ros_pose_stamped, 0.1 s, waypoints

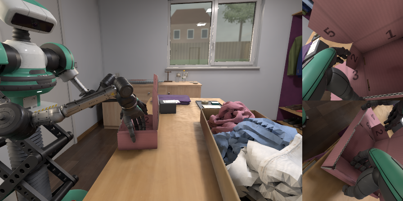R 560 -85 849, 23 -17 -96, -13 97 -20, 52, tips 15 13 124, 21 81 126, 4 80 125, -13 80 121, -27 83 109. L 508 130 869, 8 3 -100, -90 -43 -8, 96, tips 14 18 120, 22 -115 119, 3 -114 121, -13 -107 121, -28 -104 102. Base. Camera 709 -684 1131, -13 97 -21, 99 13 -1
right_pose: {position: {x: 0.5603, y: -0.0846, z: 0.8489}, orientation: {x: -0.077, y: 0.987, z: -0.092, w: 0.108}}
right_gripper: {position: 0.0518}
right_thumb: {thumb_x: 0.0152, thumb_y: 0.0135, thumb_z: 0.1242}
right_index: {index_x: 0.0206, index_y: 0.0806, index_z: 0.1256}
right_middle: {middle_x: 0.0040, middle_y: 0.0800, middle_z: 0.1249}
right_ring: {ring_x: -0.0127, ring_y: 0.0802, ring_z: 0.1211}
right_little: {little_x: -0.0274, little_y: 0.0826, little_z: 0.1094}
left_pose: {position: {x: 0.5083, y: 0.1297, z: 0.8692}, orientation: {x: -0.845, y: 0.533, z: -0.024, w: 0.033}}
left_gripper: {position: 0.0960}
left_thumb: {thumb_x: 0.0145, thumb_y: 0.0180, thumb_z: 0.1201}
left_index: {index_x: 0.0215, index_y: -0.1150, index_z: 0.1194}
left_middle: {middle_x: 0.0033, middle_y: -0.1138, middle_z: 0.1213}
left_ring: {ring_x: -0.0126, ring_y: -0.1066, ring_z: 0.1213}
left_little: {little_x: -0.0279, little_y: -0.1041, little_z: 0.1024}
base: {forward: 0.0000, left: 0.0000, turn_left: 0.000}

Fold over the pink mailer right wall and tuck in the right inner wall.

right_pose: {position: {x: 0.5613, y: -0.0870, z: 0.8458}, orientation: {x: -0.075, y: 0.988, z: -0.086, w: 0.108}}
right_gripper: {position: 0.0504}
right_thumb: {thumb_x: 0.0155, thumb_y: 0.0134, thumb_z: 0.1242}
right_index: {index_x: 0.0206, index_y: 0.0795, index_z: 0.1249}
right_middle: {middle_x: 0.0041, middle_y: 0.0792, middle_z: 0.1249}
right_ring: {ring_x: -0.0127, ring_y: 0.0810, ring_z: 0.1209}
right_little: {little_x: -0.0270, little_y: 0.0830, little_z: 0.1094}
left_pose: {position: {x: 0.5088, y: 0.1300, z: 0.8642}, orientation: {x: -0.845, y: 0.533, z: -0.015, w: 0.025}}
left_thumb: {thumb_x: 0.0147, thumb_y: 0.0177, thumb_z: 0.1202}
left_index: {index_x: 0.0207, index_y: -0.1094, index_z: 0.1209}
left_middle: {middle_x: 0.0042, middle_y: -0.1113, middle_z: 0.1213}
left_ring: {ring_x: -0.0126, ring_y: -0.1067, ring_z: 0.1213}
left_little: {little_x: -0.0280, little_y: -0.1043, little_z: 0.1026}
